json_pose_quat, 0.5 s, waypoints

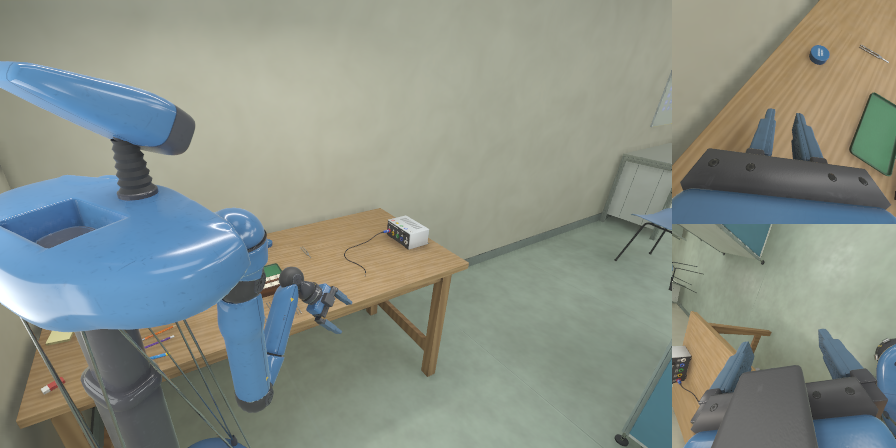R 417 -295 979, 43 -55 -72, -89 -11 -45, 94. L 630 578 955, 70 -11 -71, -15 -99 1, 26. Base. Camera -391 -729 1763, 78 44 -44, 49 -87 0
{"right": {"position": [0.417, -0.295, 0.979], "rotation": [0.040, 0.644, -0.666, 0.373], "gripper": 0.094}, "left": {"position": [0.630, 0.578, 0.955], "rotation": [0.030, 0.922, -0.066, 0.380], "gripper": 0.026}, "base": [0.000, 0.000, 0.000]}

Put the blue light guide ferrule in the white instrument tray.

{"right": {"position": [0.418, -0.295, 0.978]}, "left": {"position": [0.630, 0.578, 0.954]}, "base": [0.023, -0.013, -0.019]}
